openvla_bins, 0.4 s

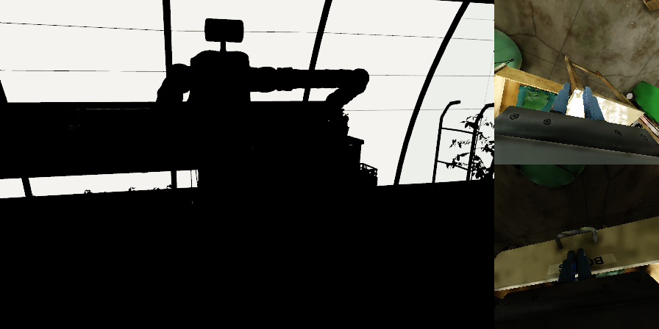R -34 116 1830, 6 100 -6, 98 -4 21, 6. L 417 -86 1619, 3 100 1, 46 -1 -89, 26. Base. Camera 1282, 1 -97 -23

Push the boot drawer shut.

133 134 106 119 128 126 19 128 128 128 128 128 128 60 128 128 128
